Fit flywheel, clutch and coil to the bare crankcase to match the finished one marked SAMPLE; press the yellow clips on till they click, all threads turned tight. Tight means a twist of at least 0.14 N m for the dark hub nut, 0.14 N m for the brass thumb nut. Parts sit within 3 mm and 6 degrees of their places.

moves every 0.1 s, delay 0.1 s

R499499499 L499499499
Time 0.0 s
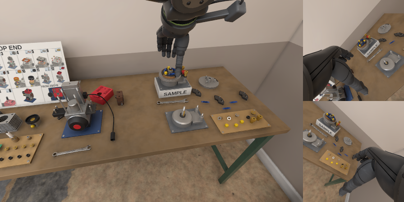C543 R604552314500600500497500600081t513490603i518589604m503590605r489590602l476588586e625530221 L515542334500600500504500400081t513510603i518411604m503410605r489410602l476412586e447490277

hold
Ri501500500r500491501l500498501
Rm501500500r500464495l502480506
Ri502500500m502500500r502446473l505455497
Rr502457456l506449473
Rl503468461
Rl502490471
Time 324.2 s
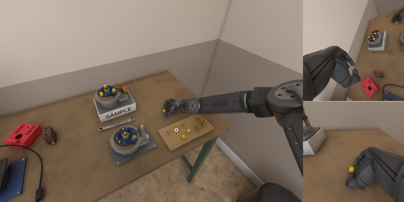C543 R516633374436577497495500600013t514521591i514558592m505537562r492534556l482533550e583555306 L390542317501600500473500404004t515473591i515449591m506464563r492466555l482467550e374532229

hold
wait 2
Rt501505500i501495500
R499501499
Ri501495500
Ri500495500
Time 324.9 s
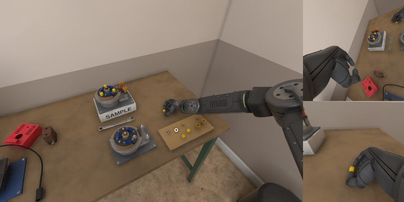C543 R516633375436577497496500600008t514524591i515554592m505537562r492534556l482533550e583554307 L390542317501600500473500404004t515473591i515449591m506464563r492466555l482467550e374532229

Ri500495500
Rt500502499i500495500
Rt500499499i500499499
Rt500503498i500497498m500500498r500500498l500500499
Rt500505497i501495497m500500497l500500498
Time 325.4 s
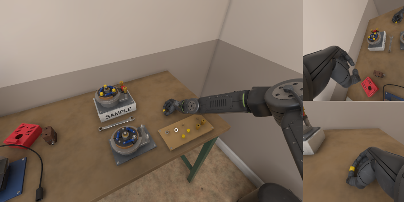C543 R516633375436577497496500600005t515525591i515550592m505537562r492534556l482533550e583554307 L390542317501600500473500404004t515473591i515449591m506464563r492466555l482467550e374532230

Rr500500497
Rt501507498i501494498m500500497l501500498
Ri501494497r500500498l501500498
Rm500500497r500500498
Ri501493497r500500498l500500498
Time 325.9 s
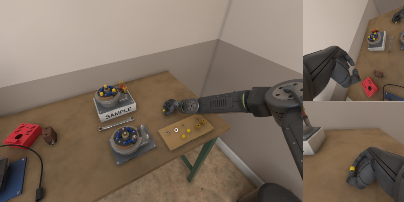C543 R516633375436577497495500600004t515526590i515549592m505537558r492534552l483533547e583555307 L390542317501600500473500404004t515473591i515449591m506464563r492466555l482467550e374532229

Rm500500497r500500498l500500498
hold
Rm500500498r500500498l500500498
hold
hold
R503497499m500501499r499501499l500501499
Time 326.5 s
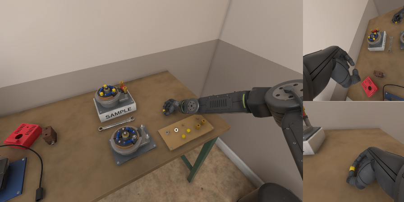C543 R516633375436577497495500600003t515527590i515548592m505537554r492533549l483533544e583555307 L390542317501600500473500404004t515473591i515449591m506464563r492466555l482467550e374532229

R506494499
R509489499t500506497i501495497m500501499
R511487499t500504498i500497498r500501499l500501500
R509489499t500503499m500500501r500501500
Rm500499502r500501501l500500501
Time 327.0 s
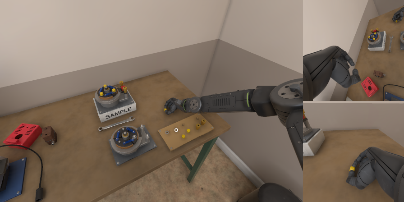C543 R519630375436577497496500600004t515527590i515549592m505538553r491535548l482534543e586552305 L390542317501600500473500404004t515473591i515449591m506464563r492466555l482467550e374532229

hold
Rm500500502r500500501l500499502
hold
R501499499
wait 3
Re495496502 Le500500501
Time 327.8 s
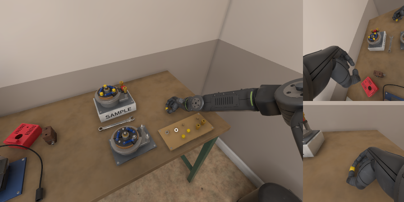C543 R519629374436577497495500600004t514526591i515549591m505537556r492535549l482534545e586552305 L390542317501600500473500404004t515473591i515449591m506464563r492466555l482467550e374532229

hold
R499499499501497494500
R497498499501491483500
R495497500503486472500e460466512
R495497500505483465500r500500501e458469511
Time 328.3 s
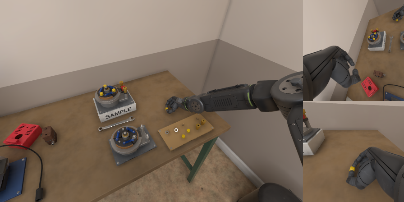C543 R519629375441581496492500600004t514526591i515549591m505537556r492535549l482534545e582548307 L390542317500600500473500404004t515473591i515449591m506464563r492466555l482467550e374532229

R495497500508482462500t501504498i501496498e466480508
R496498500510482461500t501505498i501495498m500500499r500500499l500501499e478491504
R496498499513481462500t501506498m500500498r500501498e485501504
R496499499515481463500t501505498l500501498e488507504
R495500498516481464500t501504499i501496498e490513504
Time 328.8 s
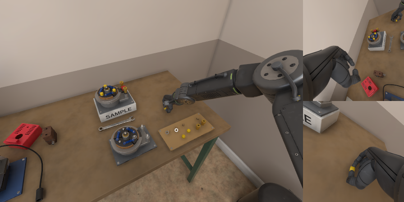C543 R518629375497600498464500593004t515526591i515549592m505537554r492536548l481535544e569540310 L390542317500600500473500404004t515473591i515449591m506464563r492466555l482467550e374532229

R495501498518481466500t500503499i500497498l501500500e492517504
R495501497520481467500m500500501r500499501e496522503
R496502496522481468500t500504498i500496498e498528503
R496502496524481469500t501505498i501495498e501531502
R497503496525481471500m500500499r500501499e502534500
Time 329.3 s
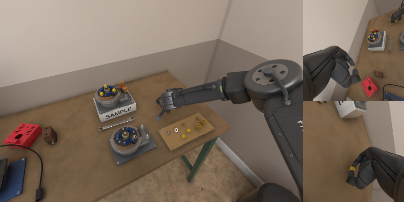C543 R518629375540586530439500579004t515526591i515549592m505537555r492535549l482535544e568549311 L390542317501600500473500404004t515473591i515449591m506464563r492466555l482467550e374532229

R498502497523484476500t501506498i501494497l500500499e500530500
R499502497515490485500t500507497i501493496
R500501498r500500499
Ri501494497m500500499
Rt501504498i501496498
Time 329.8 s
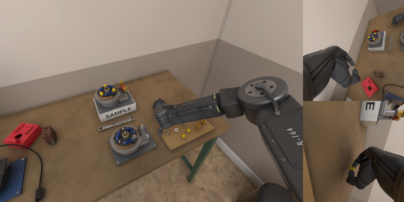C543 R517629375553564556427500568004t515526591i515549592m506537554r492536548l482535543e568556311 L390541317501600500473500404004t515473591i515449591m506464563r492466555l482467550e374531229

Rt501504499m500500501r500500501l500500501
Rm500500502
Rt500504499r500499502
Rm500500502l500499501
R502500500
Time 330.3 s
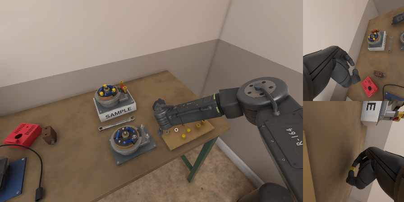C543 R517629375553563557427500568004t515526591i516549592m506537555r492535549l482535544e568556311 L390541317501600500473500404004t515473591i515449591m506464563r492466555l482467550e374531229

hold
hold
hold
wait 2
R500501499
R500503499
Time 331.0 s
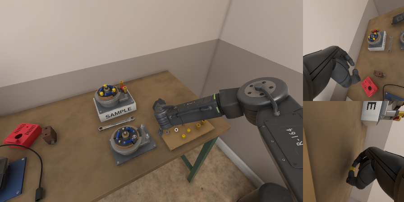C543 R517629375553563556427500568004t515526591i516549592m505537556r492535549l482534545e568556311 L390541317501600500473500404004t515473591i515449591m506464563r492466555l482467550e374531229

R500505499
R501505499
R501504499e501508499
R501503499e504510498
R501503499e504511498
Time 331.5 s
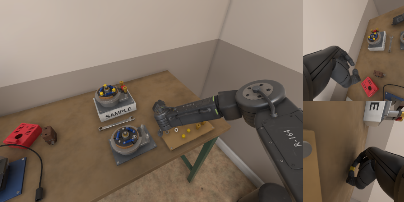C543 R517632375553564556427501568004t515526591i516549592m505537556r492535549l482534545e568559311 L390542317501600500473500404004t515473591i515449591m506464563r492466555l482467550e374532229

R501503499
R501503499t501505498
Ri501495498m500500499l501501500
R501499499t502506497i501494497r500501499l501501499
Rm500500498r500501498
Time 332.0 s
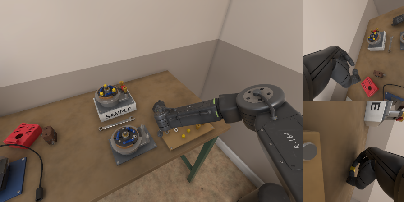C543 R517632375553563557427500568004t514526591i516549592m506537555r492535549l482534545e569561311 L390542317501600500473500404004t515473591i515449591m506464563r492466555l482467550e374532230

hold
Rt501506498m500500498l500501499
hold
hold
Rt500503499i500497499
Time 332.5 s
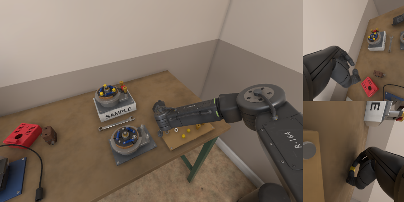C543 R517632375553563556427500568004t515526591i516549592m506537553r492536548l482535543e569561310 L390541317501600500473500404004t515473591i515449591m506464563r492466555l482467550e374532229

Rt500500499i500499500m500500501l500499500
Rt500499500i500501500
Rt500498500i500502500
Rt500497500i500503500
Rt500497500i500503500
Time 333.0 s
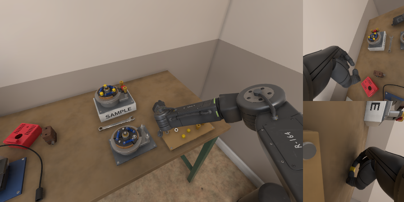C543 R517632375553564556427500568007t515524591i515551592m506537554r492536548l482535543e569561310 L390541317501600500473500404004t515473591i515449591m506464563r492466555l482467550e374532229

Rt499493500i499509499m500499503r500500501l500500501
Rt499496500m500500505r500497503l500499504
Ri499506500m500499506r500498505
Rm500500505r500500504l500499502
Rr500500503l500500501
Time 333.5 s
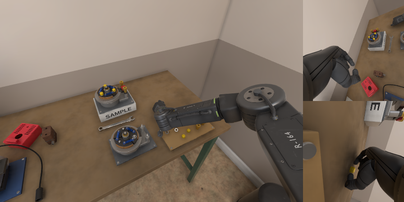C543 R517632375553564556427500568017t514519591i514559591m506536559r492533551l482534547e569561310 L390541317501600500473500404004t515473591i515449591m506464563r492466555l482467550e374532229

Rm500500502l500500501
Rr500500502
Rr500500502l501499503
R500499499
R498497497
R496493494
R493489491
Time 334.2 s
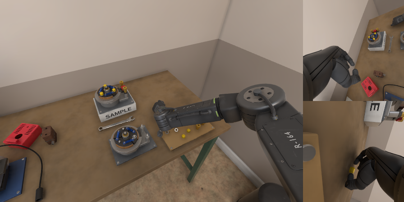C543 R516631374553564556427500568016t514519590i514560592m505536562r492534555l482532550e569560310 L390541317501600500473500404004t515473591i515449591m506464563r492466555l482467550e374532229

R491487488
R490486488
R492488489
hold
hold
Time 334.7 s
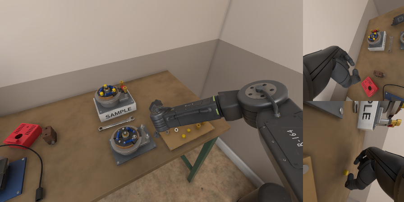C543 R513627371553564557427500568016t514519590i514560592m505536562r492534555l482532550e569558311 L390541317501600500473500404004t515473591i515449591m506464563r492466555l482467550e374532229

R500499499
hold
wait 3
R501490499t500501500i500498500
R502481499499500501500t500504499i500496498m500500499r500500499l500501499e504486500
R503474501492501508500t500501500i500499500m500500501r499500500l500501500e513479499
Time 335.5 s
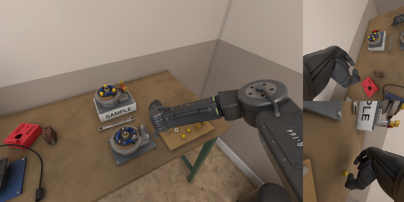C543 R513626370553564556427501568016t514519590i514559592m505536562r492534555l482532550e568557311 L390541317501600500473500404004t515473591i515449591m506464563r492466555l482467550e374532229

R504474503484502515500t501504499i501497499m500500499r500500499l500500499e520478495
R508483507477503523500t501500501i500501501m500500501r500500501l500500501e526485493
R510494510473504527500
R512504512471504530500
R511511512471504531500
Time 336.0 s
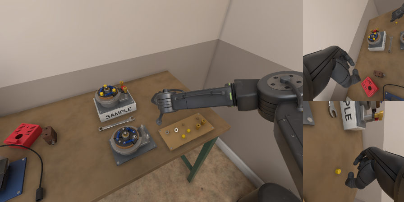C543 R514620372538584538429501570012t515522591i514557591m506536562r492534555l482533550e576551309 L390542317501600500473500404004t515473591i515449591m506464563r492466555l482467550e374532230

R510514511474504530500
R509515510478504526500
R506510507485502518500
R504505503492501510500
hold
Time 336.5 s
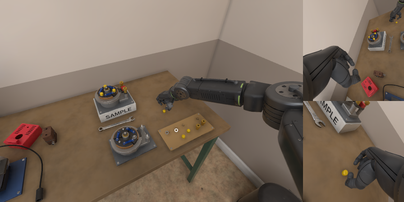C543 R516626375504600502432501573013t515521591i514558592m505536563r492534556l482533550e581557307 L390542317500600500473500404004t515473591i515449591m506464563r492466555l482467550e374532229

hold
hold
hold
R501505498
R501510497
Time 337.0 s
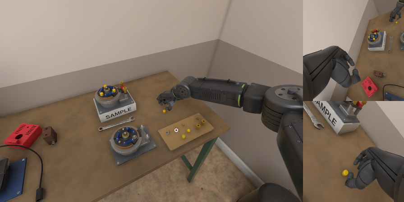C543 R517626375500600500432500574013t515521591i514558592m505536563r492534556l482533550e581558307 L390542317501600500473500404004t515473591i515449591m506464563r492466555l482467550e374532229

R500515496
R500517496
R500515497
R501512498
R501507498
